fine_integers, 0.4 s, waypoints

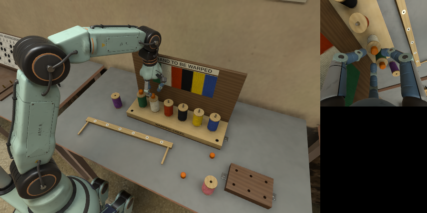R 469 -169 180, -1 0 -100, -53 85 1, 39, tips 0 -27 147, 24 14 147, -24 14 147. Base. Camera -62 -487 753, 59 31 -75, 43 -90 -4
46877,-16934,17967,8595,-30137,-57,3915,0,-2720,14701,2400,1410,14675,-2401,1379,14666,0,0,0

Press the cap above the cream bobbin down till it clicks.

46579,-16884,17581,8593,-30139,-70,2780,0,-2120,14701,1892,1103,14674,-2000,1078,14666,6,-4,0
